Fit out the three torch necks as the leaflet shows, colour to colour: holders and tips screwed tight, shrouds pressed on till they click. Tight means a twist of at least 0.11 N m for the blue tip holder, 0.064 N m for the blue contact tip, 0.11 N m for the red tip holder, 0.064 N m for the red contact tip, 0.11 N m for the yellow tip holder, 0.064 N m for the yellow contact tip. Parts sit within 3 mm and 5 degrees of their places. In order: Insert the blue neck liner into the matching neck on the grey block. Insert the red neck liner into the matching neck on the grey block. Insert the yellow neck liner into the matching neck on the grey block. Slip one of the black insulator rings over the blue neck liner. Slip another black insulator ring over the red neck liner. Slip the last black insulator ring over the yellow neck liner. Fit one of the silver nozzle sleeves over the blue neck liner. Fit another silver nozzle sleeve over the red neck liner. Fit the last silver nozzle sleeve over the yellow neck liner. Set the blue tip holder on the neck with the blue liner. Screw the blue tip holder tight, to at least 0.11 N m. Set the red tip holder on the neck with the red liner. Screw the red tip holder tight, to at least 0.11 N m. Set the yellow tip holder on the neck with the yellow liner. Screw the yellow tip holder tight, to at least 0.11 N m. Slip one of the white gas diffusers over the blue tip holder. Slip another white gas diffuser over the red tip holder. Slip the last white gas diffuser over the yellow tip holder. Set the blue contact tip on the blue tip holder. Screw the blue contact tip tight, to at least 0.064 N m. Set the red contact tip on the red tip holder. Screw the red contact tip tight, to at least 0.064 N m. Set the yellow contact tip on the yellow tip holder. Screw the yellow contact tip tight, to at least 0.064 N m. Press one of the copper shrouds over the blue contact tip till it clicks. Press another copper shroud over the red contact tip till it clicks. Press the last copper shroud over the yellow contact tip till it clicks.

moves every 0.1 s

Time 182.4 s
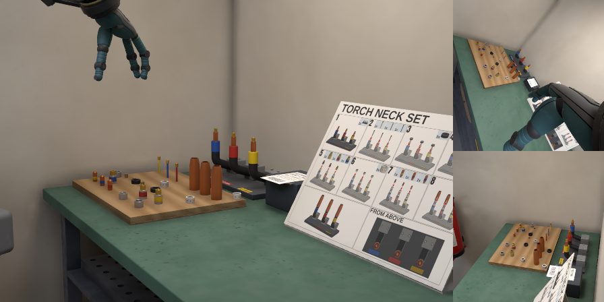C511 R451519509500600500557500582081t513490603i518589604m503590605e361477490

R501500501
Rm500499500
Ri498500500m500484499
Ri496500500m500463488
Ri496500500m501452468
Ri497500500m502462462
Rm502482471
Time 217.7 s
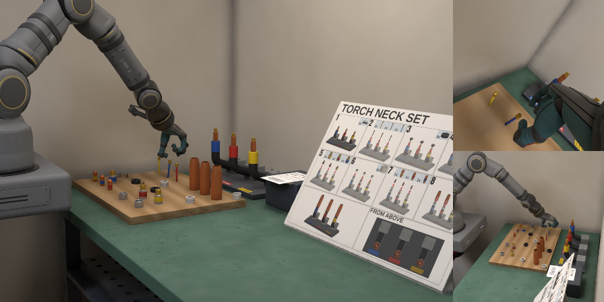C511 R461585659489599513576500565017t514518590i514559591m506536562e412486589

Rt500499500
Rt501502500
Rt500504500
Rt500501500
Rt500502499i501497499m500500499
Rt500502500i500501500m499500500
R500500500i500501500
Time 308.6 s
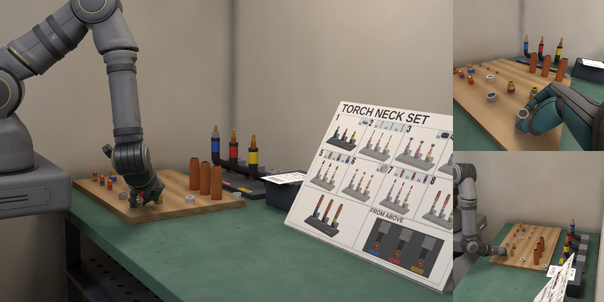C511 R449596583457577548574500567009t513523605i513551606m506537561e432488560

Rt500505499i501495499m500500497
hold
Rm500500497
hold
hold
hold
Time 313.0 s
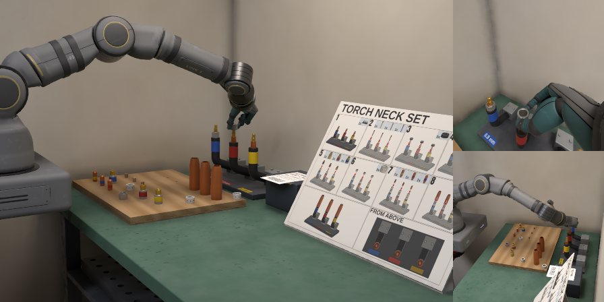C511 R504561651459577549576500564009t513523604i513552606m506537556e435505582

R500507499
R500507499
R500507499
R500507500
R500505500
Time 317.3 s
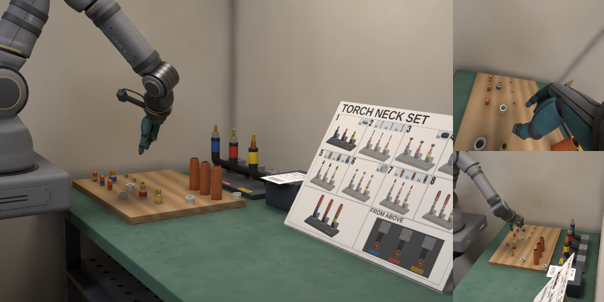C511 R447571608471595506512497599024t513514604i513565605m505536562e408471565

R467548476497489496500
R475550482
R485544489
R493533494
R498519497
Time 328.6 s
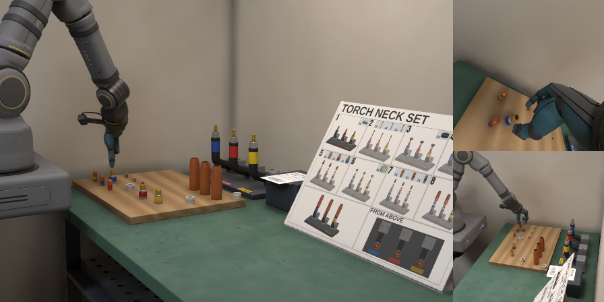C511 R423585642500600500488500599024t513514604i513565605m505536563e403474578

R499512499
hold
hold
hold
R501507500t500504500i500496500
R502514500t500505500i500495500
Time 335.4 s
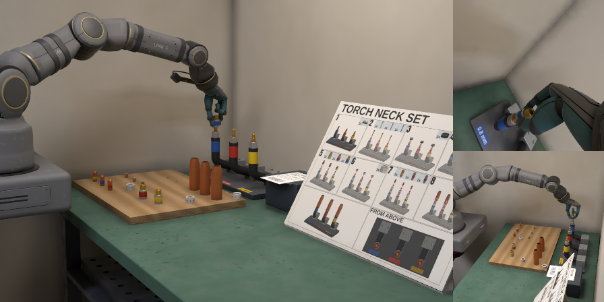C511 R491561671500600500566500575007t513525604i513551605m506538553e416503600

R501503499
R500502499
R500503499
R500503500
R500504500
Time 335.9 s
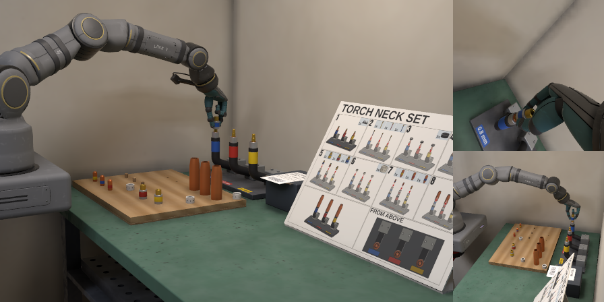C511 R491562671500600500566500575007t512525604i513551605m506538553e416504600

R500499499
R501497499
hold
hold
hold
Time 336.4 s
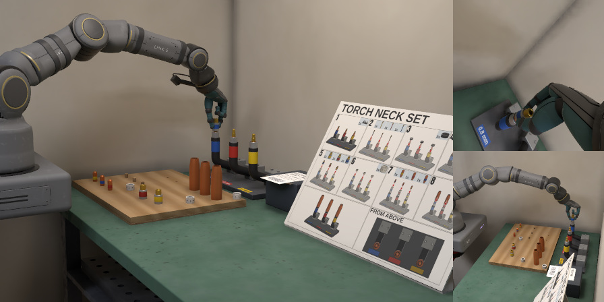C511 R491563672500600500566500575007t513525604i513551605m506538553e416504600

hold
hold
hold
R500500499
R500501499
R500502499
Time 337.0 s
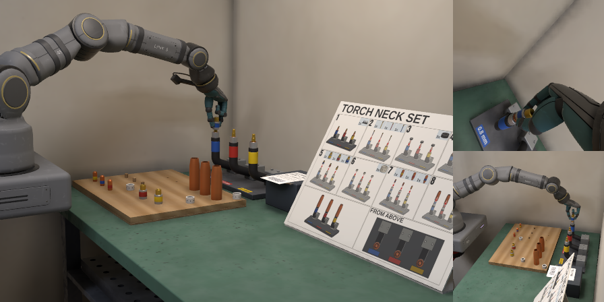C511 R491562671500600500566500575007t513525604i513551605m506538553e416504600

hold
hold
hold
Rt501513496i502488496
Rt501504499i501496499m500500501
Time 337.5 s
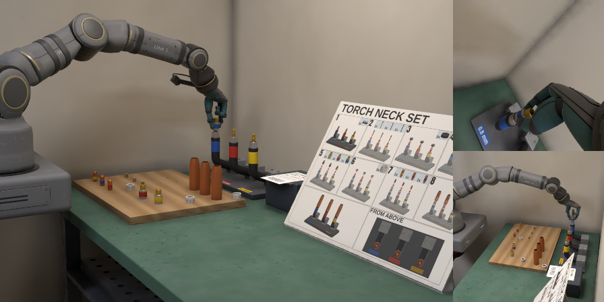C511 R491563671500600500566500575007t513525604i513551605m506538553e416504600

Rt500495500i500505500m500500502
Rt498495500i501505500m500500503
Rt494497500i506503500
Rt489502500i510498500m500500502
Rt488505500i512495500
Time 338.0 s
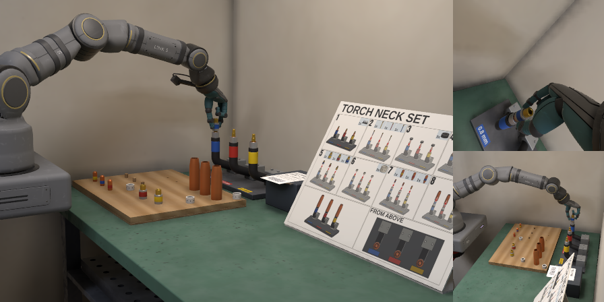C511 R491563671500600500566500575013t510521604i516556606m506537556e416504600

Rt492507500i508493500m500500502
Rt500509500i501492499
Rt507512499i495488497
Rt510512498i493487496
Rt510507499i495491497
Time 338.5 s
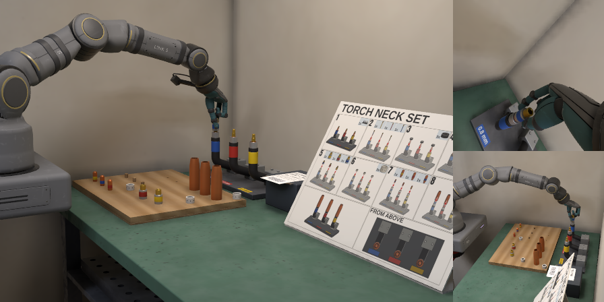C511 R491563671500600500566500575000t503530604i524547605m506537558e416504600

Ri495492497
Rt510507498i495492496m500500501
R500500500i494491496
Rt510509497
Ri495490496
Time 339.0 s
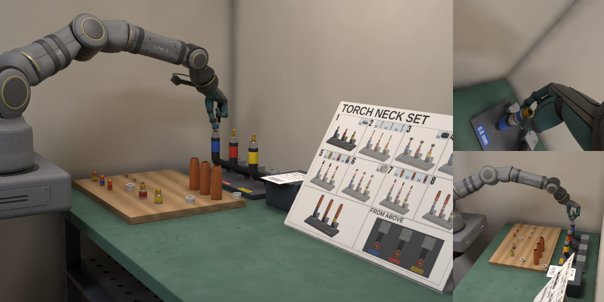C511 R491563671500600500566500575004t506527605i520549606m506537559e416504600

Rt510511496i496490496
Rt509512496
Rt508513496
Rt503499500i498502500
Rt502496500i498505500
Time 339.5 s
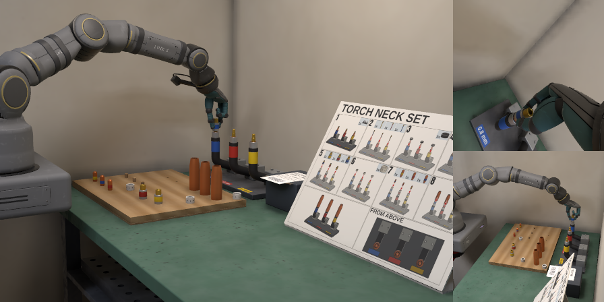C511 R491563671500600500566500575007t512524605i514551606m506537559e416504600

Rt501496500
Rt497497500i503503500
Rt491500500i509500500
Rt487504500i512496500
Rt488506500i511494500
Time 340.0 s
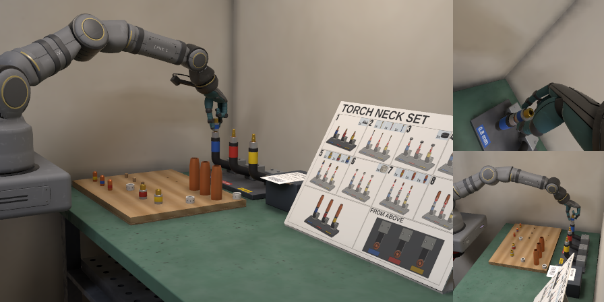C511 R491563672500600500566500575012t506521605i520554606m506538559e416504601

Rt495508499i504493499
Rt504511499i497490498
Rt510513498i493487496
Rt511508499i494491497
hold
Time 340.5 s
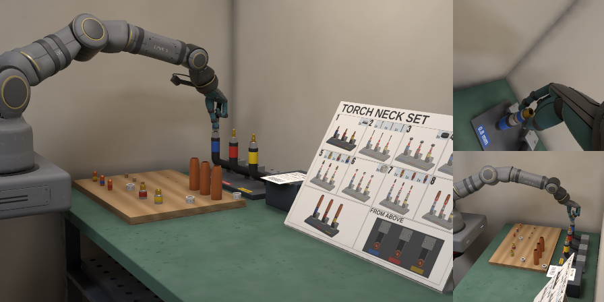C511 R491563672500600500566500575000t502529604i523546605m506538559e416504601

Rt510507499
Rt510508498i496492496
Rt510509497i495491496
Rt511510497
Rt510511496i496490496
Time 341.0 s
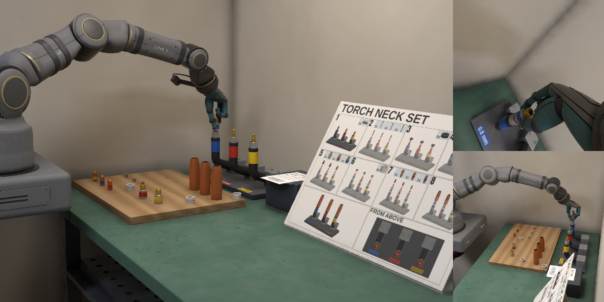C511 R491563672500600500566500575005t506526605i519549606m506538559e416504600

Rt509512496i497489496
Rt508513496
Rt504500500i498501500
Rt502497500i499504500
Rt501496500i499505500
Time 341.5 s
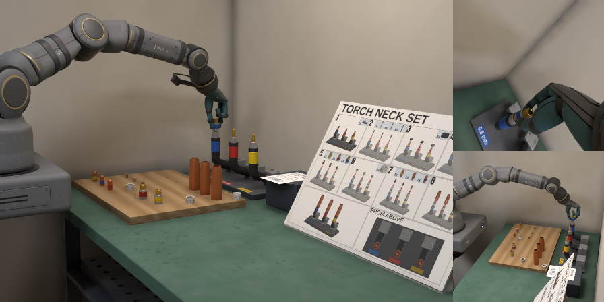C511 R491563672500600500566500575009t513523605i513552606m506538559e416504600

Rt498497499i501504499
Rt493499500i506501500
Rt488503500i511497500
Rt487506500i512495500
Rt492507500i507493500
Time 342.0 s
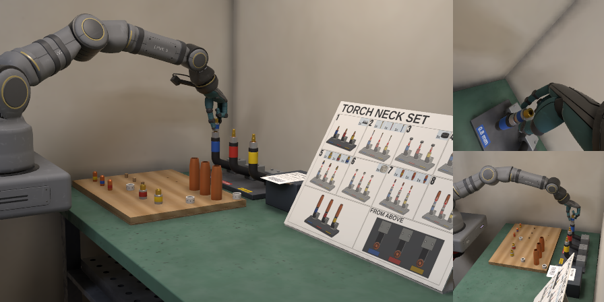C511 R491563672500600500566500575010t503523605i522553606m506538559e416504601

Rt501509499i500491498
Rt508512499i495488497
Rt510512498i493488496
Rt510507499i495492497
Rt510507499
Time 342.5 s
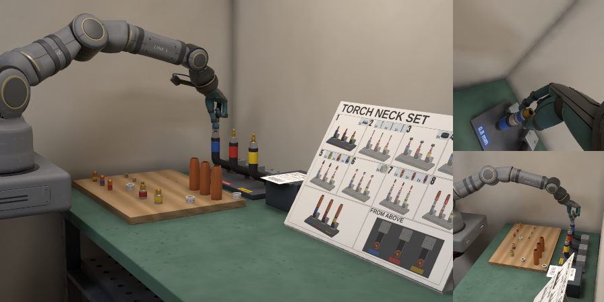C511 R491563672500600500566500575001t502529605i522547605m506538559e416504601

Rt511507498i496492496
Ri495492496
Rt511509497i495491496
Rt510511496i495490496
Rt510512496
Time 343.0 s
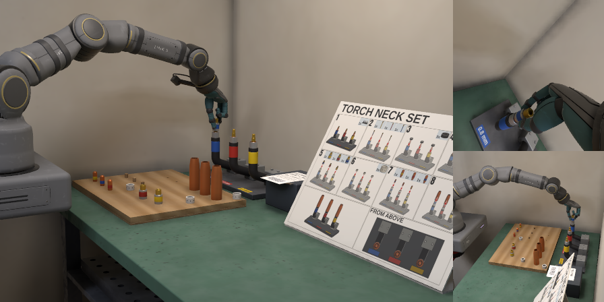C511 R491563672500600500566500575006t508525605i518550605m506538559e416504601

hold
hold
Rt502499499i499503500
Rt501496499i499505500
Rt500496500i499505500
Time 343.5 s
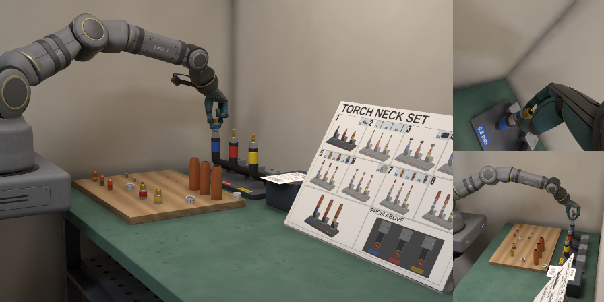C511 R491563672500600500566500575009t513523605i513552605m506538559e416504600

Rt495498500i504503500
Rt490501500i510499500
Rt487505500i513495500
Rt490507500i509494500
Rt497508500i502492499
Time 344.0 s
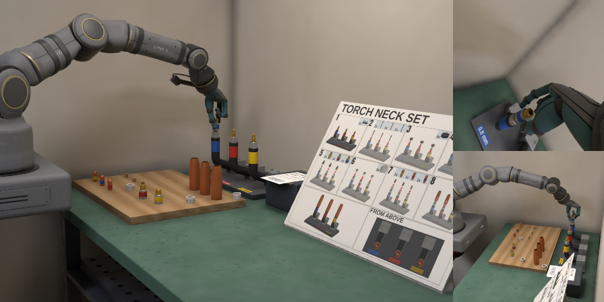C511 R491563672500600500566500575010t503523605i524553606m506538559e416504601

Rt505511499i496489497
Rt509512498i493487496
Rt511508499i495491497
hold
Rt511507499i496492497
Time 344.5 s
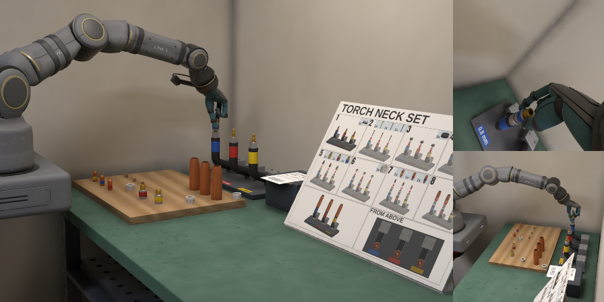C511 R491563672500600500566500575001t503528605i522547605m506538559e416504601

Rt510508498i495492496
R500500499t510509497
Rt511510497i495491496
Rt510511496i496490496
Rt509512496
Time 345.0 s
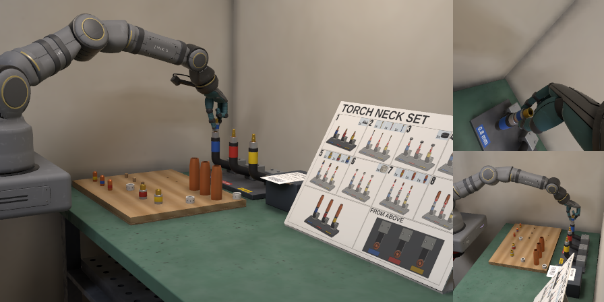C511 R491563672500600500566500575006t509525605i517550606m506538559e416504600

Rt508513496
Rt503499500i497501500
Rt503496500i498504500
Rt501495500i498505500
Rt498497500i502504500
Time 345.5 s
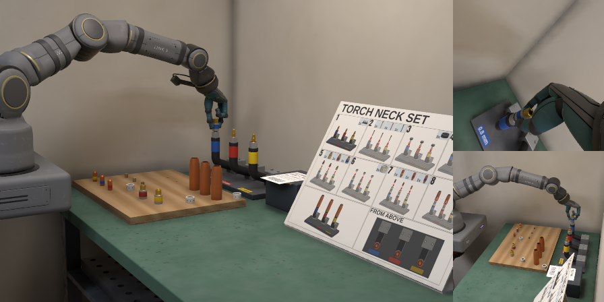C511 R491563672500600500566500575011t514522605i513554606m506538559e416504601

Rt491500500i507501500
Rt487504500i511497500
Rt488506500i512494500
Rt494508499i506493499
Rt503510499i499490498
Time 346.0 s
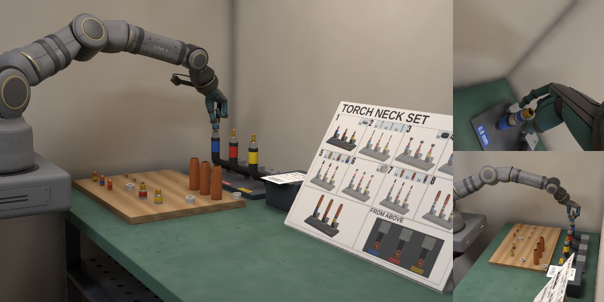C511 R491563672500600500566500575007t500525605i526551606m506538559e416504601

Rt509512498i494487496
Rt511508499i494490497
hold
Rt510507499i495492497
Rt510508498i495491496
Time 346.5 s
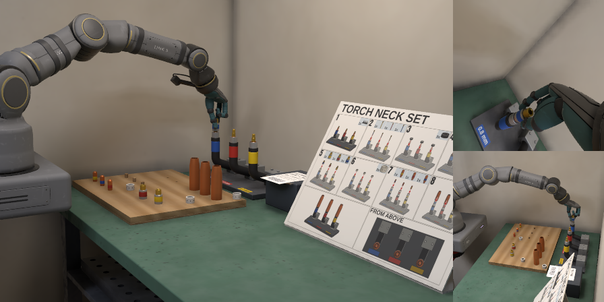C511 R491563671500600500566500575002t504528605i522548606m506538559e416504600

Ri495491496
Rt511509497i495491496
Rt510511497i495490496
Rt510512496
Rt509513496
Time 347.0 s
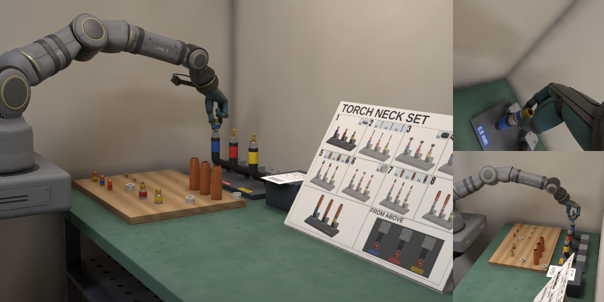C511 R491563671500600500566500575007t510525605i514551606m506538559e416504600

Rt505500500i498501500
Rt504497500i499503500
Rt503495500i499505500
Rt500496499i500503499
Rt494499499i505502499
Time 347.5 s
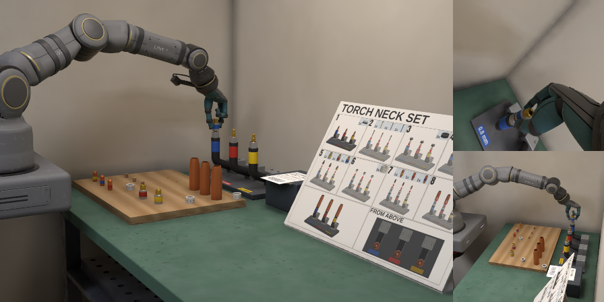C511 R491563672500600500566500575013t513520605i513555605m506538559e416504601

Rt488502500i510498500
Rt487506500i512495500
Rt491507500i508493500
Rt499509500i501491499
Rt507512499i496489498
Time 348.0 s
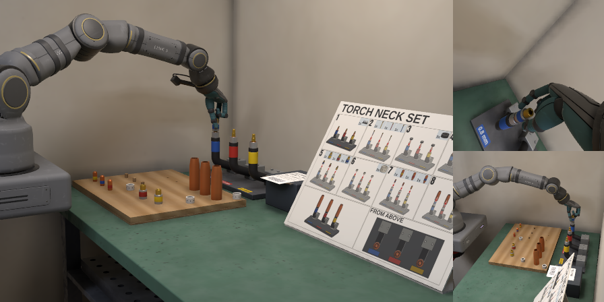C511 R491563672500600500566500575004t500527605i525549605m506538559e416504601

Rt510512498i494488496
Rt510507499i495491497
Rt510507499i495492497
Rt510507498i495492496
Rt510508498i495491496
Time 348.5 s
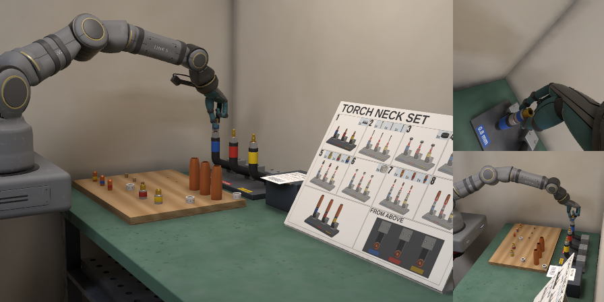C511 R491563672500600500566500575003t505528605i521548606m506538559e416504600

Rt510509497i495491496
Rt510510497i495490496
Rt510511496
Rt510512496
Ri499489496
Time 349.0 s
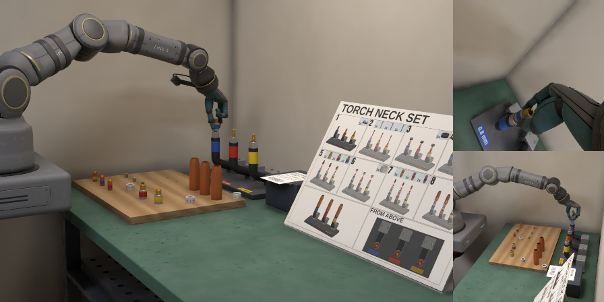C511 R491563672500600500566500575007t511524605i515550606m506538559e416504600

Rt504499500i498502500
Rt502496500i498505500
Ri499505500
Rt496497500i503503500
Rt491500500i509500500
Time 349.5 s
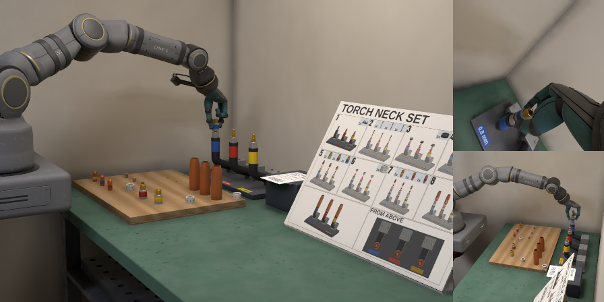C511 R491563672500600500566500575013t512521605i514556606m506538559e416504601

Rt487504500i512496500
Rt488506500i511494500
Rt495508499i504492499
Rt504511499i497490498
Rt509513498i493487496
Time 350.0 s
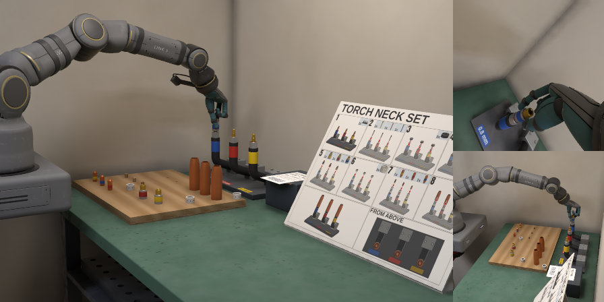C511 R491563672500600500566500575001t502529604i524547605m506538559e416504601

Rt511508499i494491497
hold
Rt510507499
Rt510508498i496491496
R500500499t510509497i495491496
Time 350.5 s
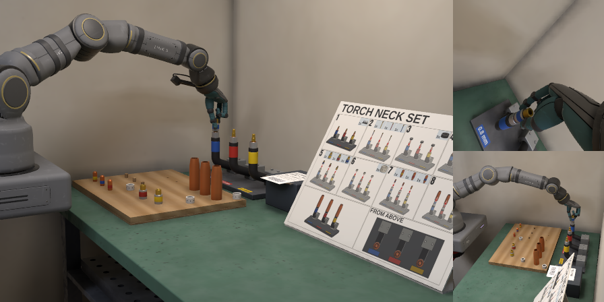C511 R491563672500600500566500575003t505527605i520548606m506538559e416504600

Rt510510497
Rt510511496i496490495
Rt509512496i497489496
hold
Rt504500500i498501500
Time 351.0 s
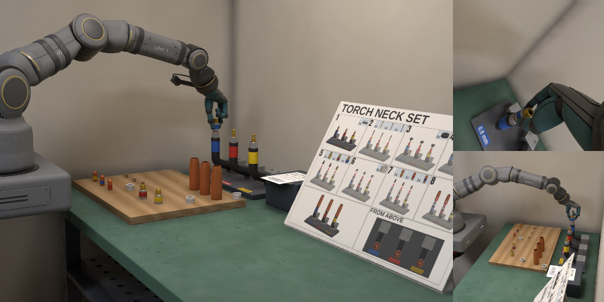C511 R491563671500600500566500575007t512525605i513551606m506538559e416504600

Rt502497500i499503500
Rt502495500i500505500
Rt499496499i501504499
Rt493499500i506501500
Rt488503500i511497500
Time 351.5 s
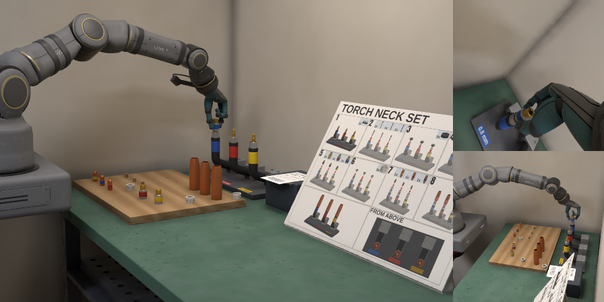C511 R491563672500600500566500575014t512520604i514556605m506538559e416504601

Rt487506500i512494500
Rt492507500i507493500
Rt501510499i500491498
Rt508512499i495488497
Rt510512498i494488496
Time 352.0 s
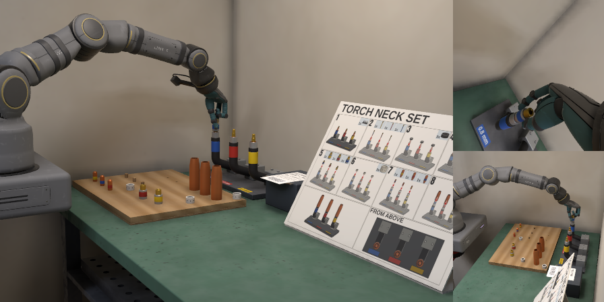C511 R491563672500600500566500575000t502529604i524547605m506538559e416504601

Rt510507499i495492497
Rt510507499i495492497
Rt510507498i494492496
Rt511508498
Rt511509497i495491496
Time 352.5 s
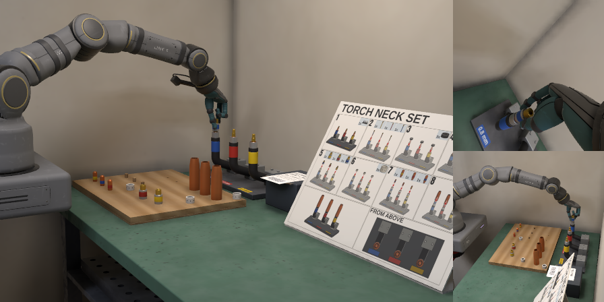C511 R491563672500600500566500575004t506526605i519549606m506538559e416504601

Ri496490496
Rt509512496i496489496
Rt508513496
hold
Rt502498500i499502500
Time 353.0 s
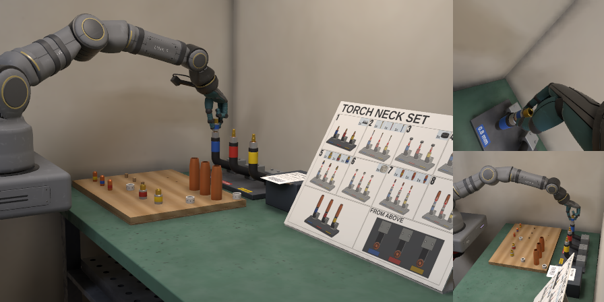C511 R491563671500600500566500575007t513525605i513551606m506538559e416504600

Rt501495500i499505500
Rt500496499
Rt495498499i504503499
Rt490501500i510499500
Rt487505500i513496500
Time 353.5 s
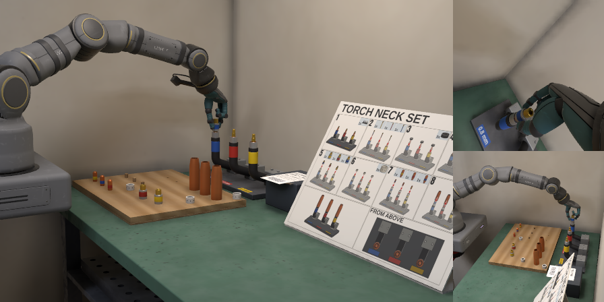C511 R491563672500600500566500575013t507521605i519555606m506538559e416504601

Rt490507500i510494500
Rt497509500i503492499
Rt505511499i496489497
Rt509512498i493487496
Rt511507499i495491497
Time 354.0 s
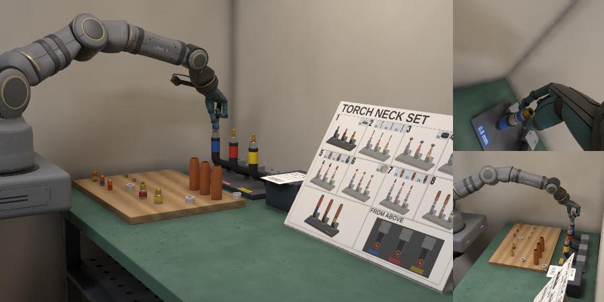C511 R491563672500600500566500575000t502530604i523546605m506538559e416504601

Ri495492497
hold
Rt510508498i495492496
Rt510509497i495491496
Rt511510497i495491496
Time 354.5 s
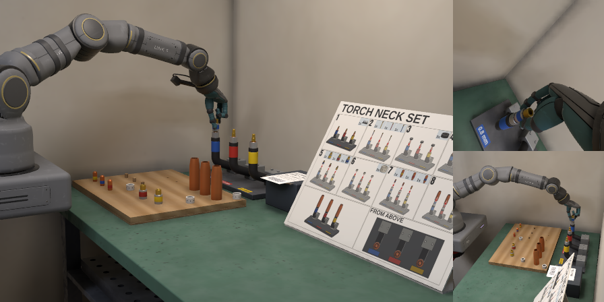C511 R491563672500600500566500575005t506526605i519549606m506538559e416504600

Rt510511496
Rt509512496i497489496
Rt508513496
Rt504499500i498501500
Rt503496500i499504500
